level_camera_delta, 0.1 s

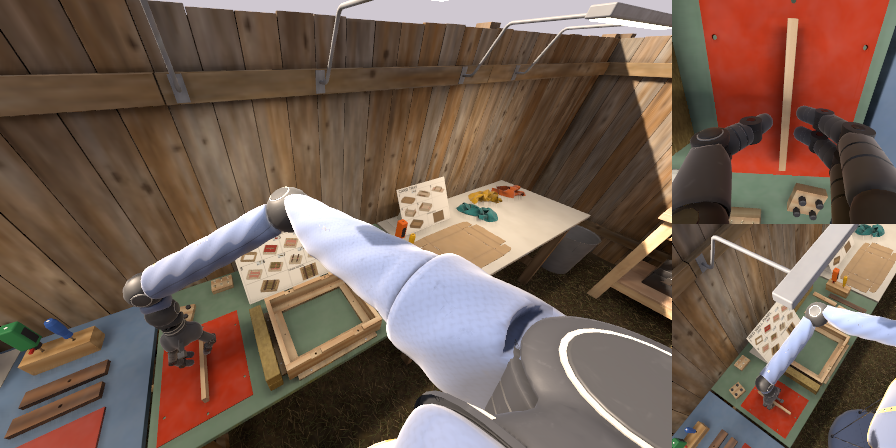R -487 843 358, 1 100 0, -88 1 -47, 29, tips 0 -27 177, 15 26 178, -15 25 178. Base. Camera 930, 0 60 80, 100 0 0

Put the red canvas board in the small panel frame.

R498529499500500500501t500500500i500500500m500500500 B500500500
